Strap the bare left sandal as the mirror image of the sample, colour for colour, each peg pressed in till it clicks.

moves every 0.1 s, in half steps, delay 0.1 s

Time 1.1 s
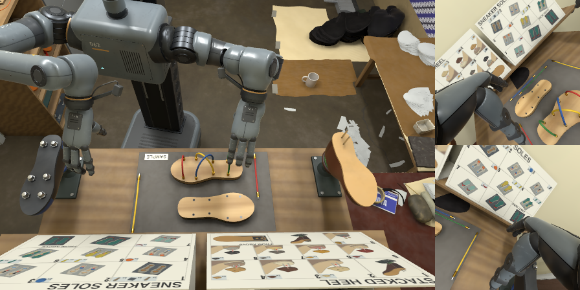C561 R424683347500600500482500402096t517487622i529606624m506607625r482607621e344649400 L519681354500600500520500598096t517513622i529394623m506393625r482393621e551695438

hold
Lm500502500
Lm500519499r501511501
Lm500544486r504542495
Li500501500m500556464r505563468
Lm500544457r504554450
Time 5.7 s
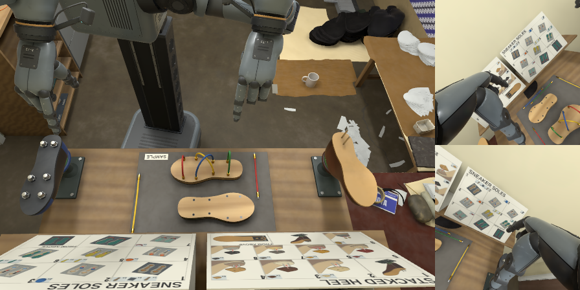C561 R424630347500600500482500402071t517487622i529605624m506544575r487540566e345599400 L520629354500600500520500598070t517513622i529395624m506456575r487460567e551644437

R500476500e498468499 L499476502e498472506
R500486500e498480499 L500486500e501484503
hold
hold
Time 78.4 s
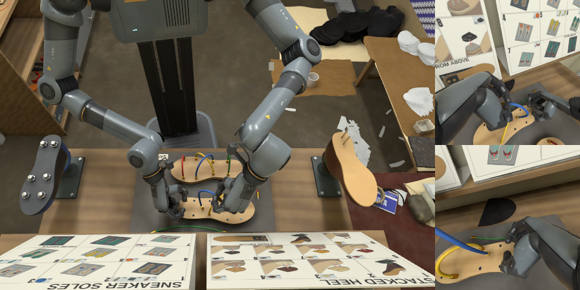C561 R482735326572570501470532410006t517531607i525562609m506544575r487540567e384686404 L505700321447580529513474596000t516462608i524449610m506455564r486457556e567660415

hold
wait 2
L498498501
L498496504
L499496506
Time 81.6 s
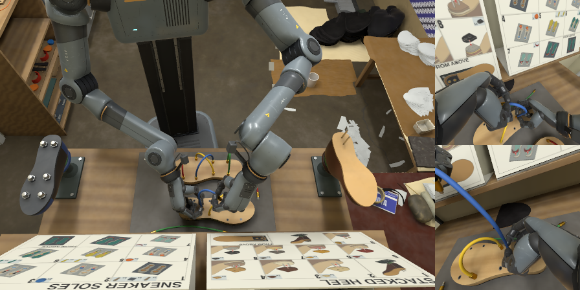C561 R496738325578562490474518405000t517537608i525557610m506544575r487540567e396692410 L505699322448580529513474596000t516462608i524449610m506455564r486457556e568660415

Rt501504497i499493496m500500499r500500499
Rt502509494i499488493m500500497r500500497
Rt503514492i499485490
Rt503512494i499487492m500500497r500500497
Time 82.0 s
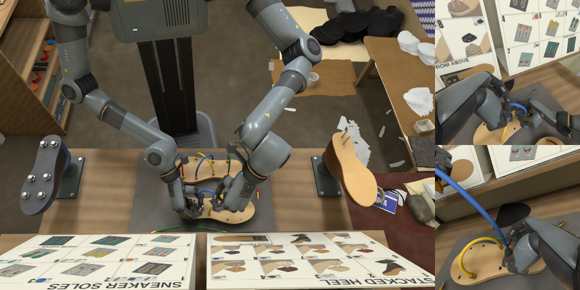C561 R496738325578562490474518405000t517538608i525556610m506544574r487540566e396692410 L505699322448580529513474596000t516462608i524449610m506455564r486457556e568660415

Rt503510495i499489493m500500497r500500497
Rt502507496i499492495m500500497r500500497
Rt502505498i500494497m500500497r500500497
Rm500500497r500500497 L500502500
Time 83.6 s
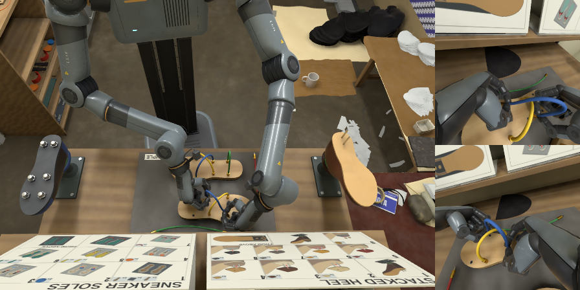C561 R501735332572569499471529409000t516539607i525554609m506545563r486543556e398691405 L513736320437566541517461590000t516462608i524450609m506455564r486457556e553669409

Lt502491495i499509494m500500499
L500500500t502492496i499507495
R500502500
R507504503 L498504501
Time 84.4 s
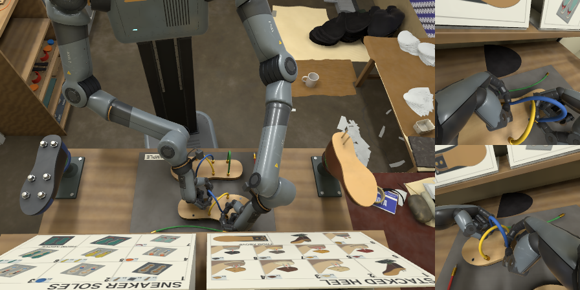C561 R503737333572570499471529409000t517539607i525554609m506545563r486543556e400691405 L512739320438567540517461591000t516462608i524449610m506455563r486457556e551669408

R498510501 L500510500
R497510500499500506500 L507508495
R496510498501500512500t502507497 L513504491
R497510495500500514500t502508496i499492495 L518502487
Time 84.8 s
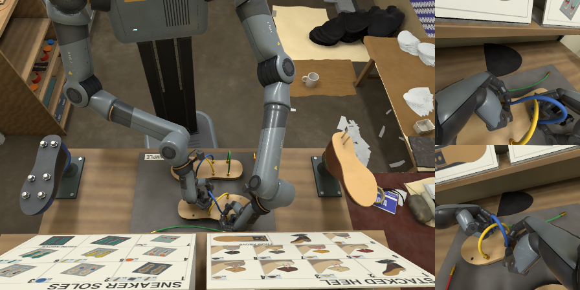C561 R504739333571570499471528409000t517539607i525554609m506545563r486543556e401691405 L512740320437567540517461591000t516462608i524449610m506455563r486457556e549669406

R497514495500500514500t502510495i499490494 L522506489i499508495m500500501
Rt502511495i499489493 Lt502490495
Rt503512494 L509510496i499509494r500501501
Rt503513494i499488492 Lt502489495m500500501
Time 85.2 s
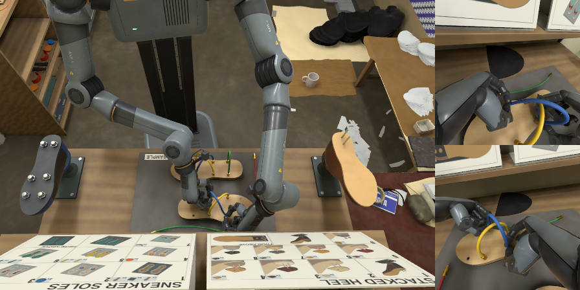C561 R503739333565576499469526409000t516539606i525554608m506545563r486543556e403691404 L515739318437567540517462591000t516463608i524450609m506455563r486457556e548667404

Lt503488494i499510493m500500502
Lt503487494r500500501
Lt503487493
Lt503486493i499511492
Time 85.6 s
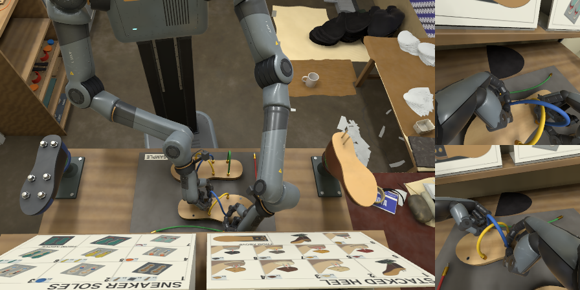C561 R503739333565576499469526409000t516539606i525553608m506545563r486543556e403691404 L515739318437567540517462591000t516463608i524450609m506455565r487458557e547667404

L506510498
R495516496 L507514495t503485492i499512491m500500499
R494520495 L508518494
R494526495 L508522494t503484491i499513490r500500499
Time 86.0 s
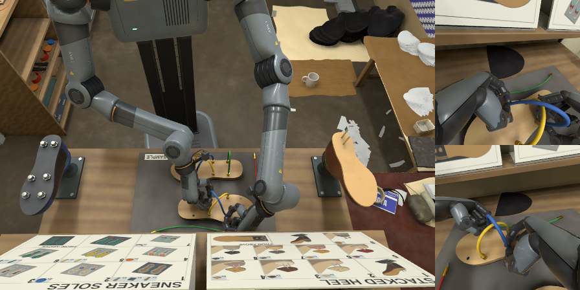C561 R503739333565576499469526409000t516539606i525553608m506545563r486543556e403691404 L515740317437567540517462591000t516463608i524450609m506455565r487458558e547667403

R492528496502502503500 L509524496
R491530494 L511526495
R490534493 L510522493
R488534496 L512522496
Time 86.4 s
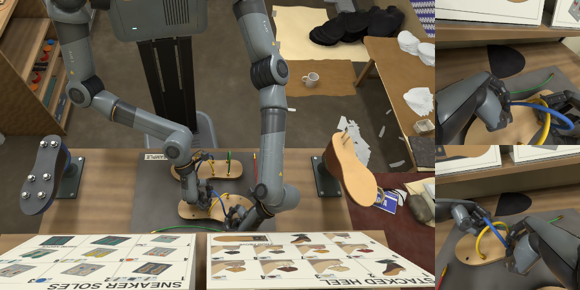C561 R503740333565576498469525408000t516538606i524552607m506545563r486543556e403691404 L515741317437567540518462591000t516464608i524451608m506455565r487458557e544666400

R486536498 L515524497
R485538496 L517526496
L517528496
R485538493
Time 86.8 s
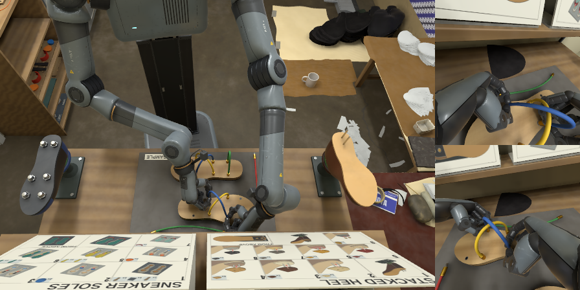C561 R502740333566575498469525408000t515538606i524552606m506545563r486543556e403691404 L515741316437567540518463591000t516464608i524452608m506455565r487458557e542665399

hold
hold
hold
R497536492e502498496
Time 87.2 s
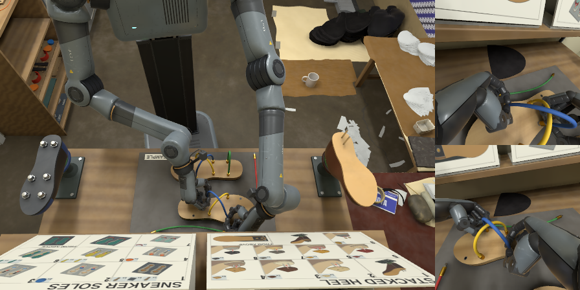C561 R502740333566575498469525408000t515538606i524551606m506545563r486543556e402691404 L515741316437567540518463591000t515465608i524453607m506455565r487458557e541664398

R503536490
R502536489
R501538487
R502538489i499492496
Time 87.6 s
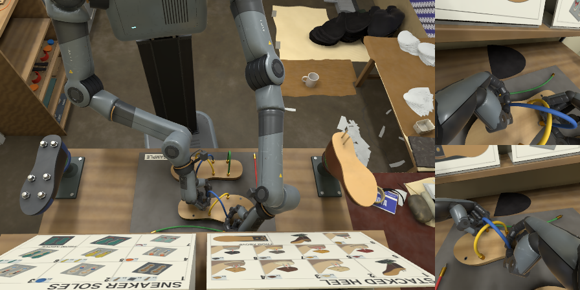C561 R502740333565576498468525408000t515538606i524551605m506545563r486543556e403690403 L515741316437567540517463591000t515465608i524453607m506455565r487458557e541664398

R506540491 L515526497
R505542489
R501542487
R499544488
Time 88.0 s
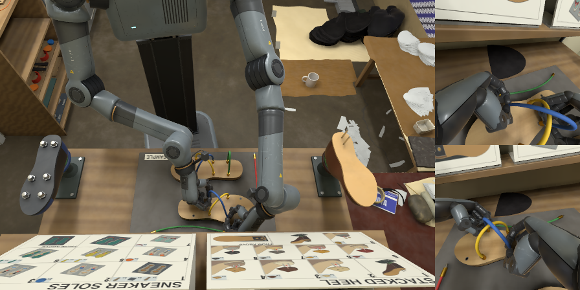C561 R503740333566576498468525408000t515538605i524550604m506545563r486543556e404690403 L515741316437567540517463591000t515465608i524453607m506455565r487458557e541664398

hold
R493536490
hold
hold
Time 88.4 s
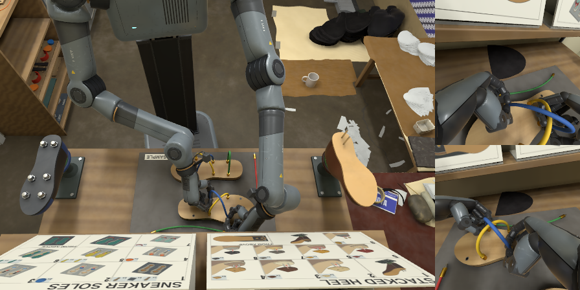C561 R504741332565576498469525408000t516538605i524550605m506545563r486543556e405690403 L515741316437567540517463591000t515465608i524453607m506455565r487458557e541664398

R497516495t503512496i499494498m500500501r500500501 L509512499t504484493i499508494
R499500498t502504499i500501501m500499505r500499504 L502498499t503492496i500499498m500501504r500501504
R502498499t502495502i501509503m500499510r500497507 L502496499t502502499i501489501m500502508r500502508
Rt502492502i501512503m500500508r500499506 Lt502506500i501486501m500499507r500501507
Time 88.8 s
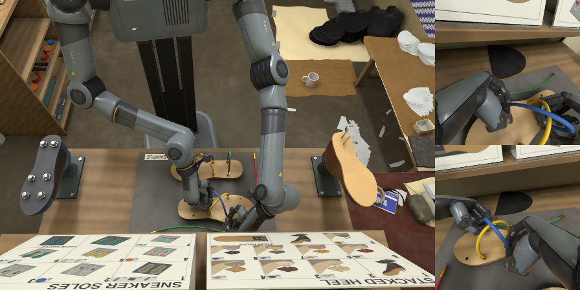C561 R504741332564577499468526409000t516538606i524551606m506545565r487542557e404691403 L515741316438567540517461591000t515464608i524452608m506455565r487458558e545666401

R498500501t502491502i501512503m500500506r500500506 Lt502507501i501486502m500499506r500500506
Ri501507501m500500503r500500504 Lt502506500m500500504r500500503
Rt500498500i500502500 Lt500502499i500498500m500501503
Ri500499500
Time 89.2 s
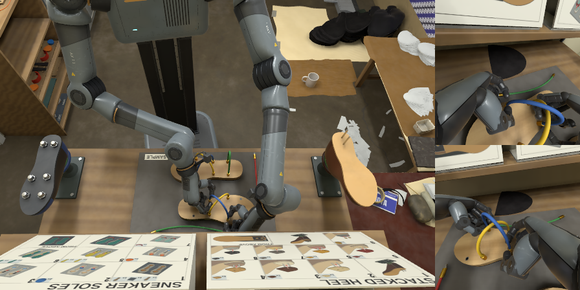C561 R504741332564577499468526409007t517530608i525564609m506544574r487541565e404691403 L515740316438567540517461591007t517470608i525436609m506456574r487459566e546666402

Rm500500501r500500501
R500502500i500499500 Lt500499500i500501500
L498502501
hold
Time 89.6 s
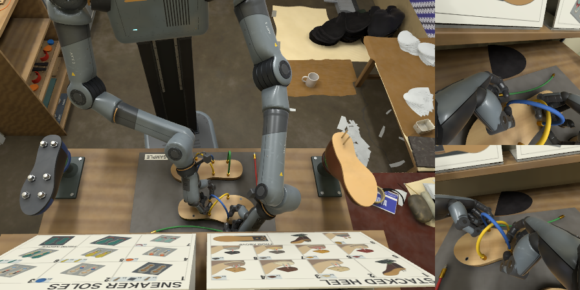C561 R504741332564577499468526409007t518530608i525563609m506544575r487540567e404691403 L516740316438567540517461591007t517470607i525437609m506456575r487459566e546666402

hold
hold
R494500502 L506498498
R487498502 L511496495
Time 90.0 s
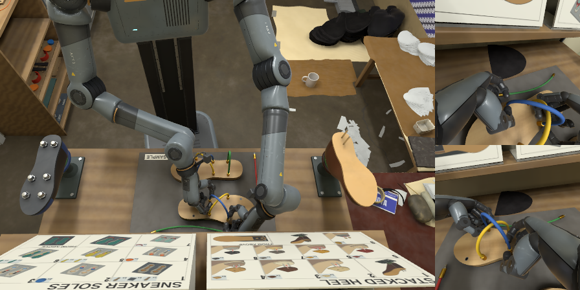C561 R504741332564577499468526409007t518530608i525563609m506544575r487540567e404690403 L516741316438567540517461591006t517470607i525437609m506456575r487459566e545666402

R478496501 L518496495498502497500
R474494501 L526496502497506492500
R465494503e464496501 L532494514488514484500e546502527
R453492506 L535492529480522475500
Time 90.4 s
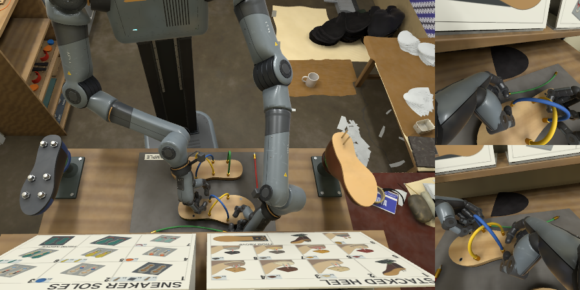C561 R499740332564576499468526409007t518530608i525563609m506544575r487540567e400691404 L520740316442571541519463591006t517470607i525437609m506456575r487459566e546665401

R441490510 L536492543476532470500
R431488510503500500500 L535488549470542468500
R426492510 L532490549466548470500
R426496510e436484521 L531492547464552474500
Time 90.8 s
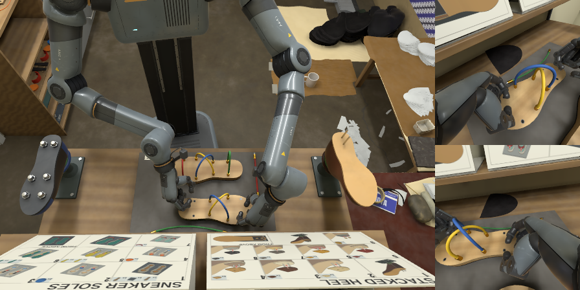C561 R485737334564577500467527409007t518530608i525563609m506544575r487540567e388690407 L529738325472589535536476590006t517470607i525437609m506456575r487459566e561666413

R426500510501498502500 L530494542465554478500
R426504510 L530496542465556481500
R428508512 L527498542464556487500
R428512512503500500500 L526500540463556492500
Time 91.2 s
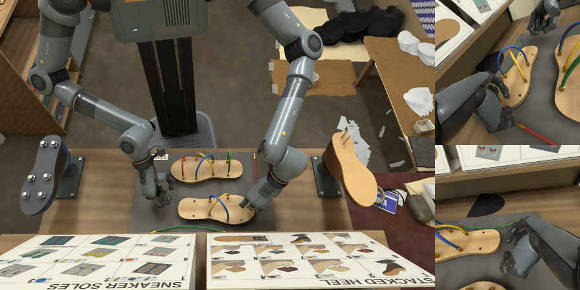C561 R468738336563577500468527409007t518530608i525563609m506544575r487540567e375686412 L537737334499599514568491573006t517470607i525437609m506456575r487459566e571664426

R435514509e455476520 L524502534468552496500
R447514508e464478515 L520508528474546498500
R463512504e476486512 L513512518481532501500
R478510503 L510514510490518500500
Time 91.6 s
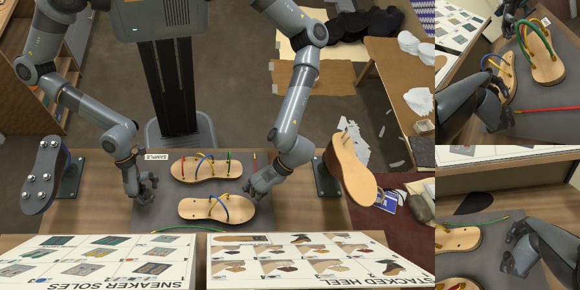C561 R455741338563577501468528409007t518530608i525563609m506544575r487540567e365681417 L541738341502599490590502544006t517470607i525437609m506456575r487459566e577663436

L504506502496508501500
R497502500 L498502501
hold
R500500500
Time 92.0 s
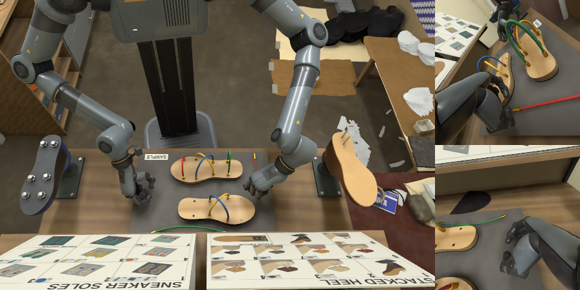C561 R453742338563577501468528409007t518530608i525563609m506544575r487540567e363680419 L542739341501599486592504539006t517470607i525437609m506456575r487459566e577663437

hold
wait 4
L501520504
L501538509
L503548510
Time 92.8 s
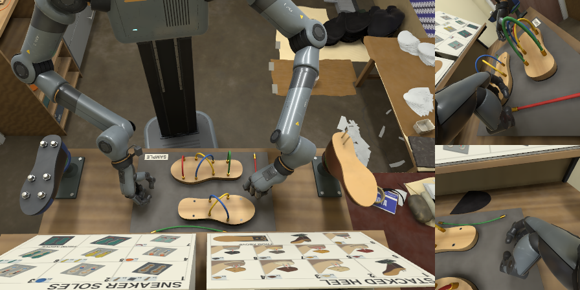C561 R453742339563577501468528409007t518530608i525563609m506544575r487540567e363680419 L542743342501599486592504539006t517470607i525437609m506456575r487459566e576664437

R500498500 L502544506500502497500
L501532504
R498500501 L498516501500500500500
hold
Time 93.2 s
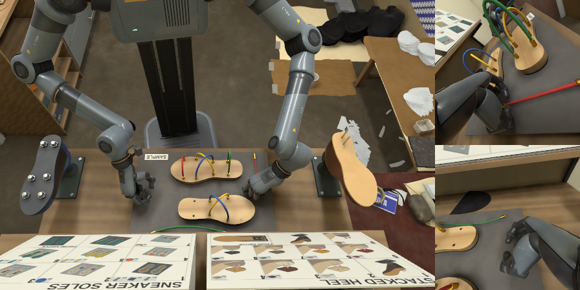C561 R453741338563577501468528409007t518530608i525563609m506544575r487540567e363680419 L542751343502599487592503539006t517470607i525437609m506456575r487459566e574667436

L500502500
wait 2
Lt500497501i500504501
L502500499
Lt500497500i500504500
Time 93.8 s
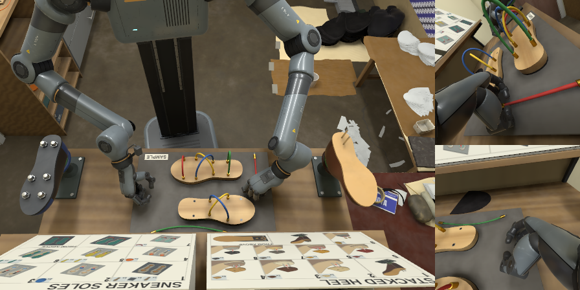C561 R453741339563577501468528409007t518530608i525563609m506544575r487540567e363680419 L542751343502599487592504539004t517469607i525439609m506456575r487459566e573668436

Lt500497500i500505500
Lt500497500i500505500
Li500505500
Lt500497500i500505500
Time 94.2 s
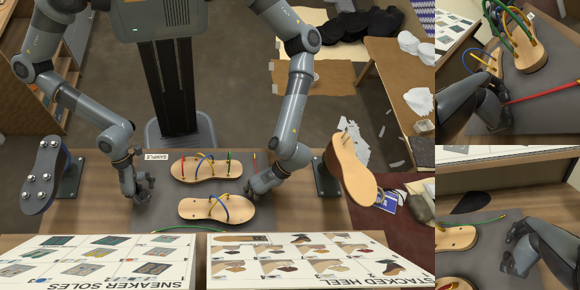C561 R453741339563577501468528409007t518530608i525563609m506544575r487540567e363680419 L542751343502599487592504539000t518465608i525445609m506456575r487459566e573668436

Lt500496500i500505500
Li500505499
L501502502t500498499i500501499
L501502502t500494497i499506496m500500499r500500499
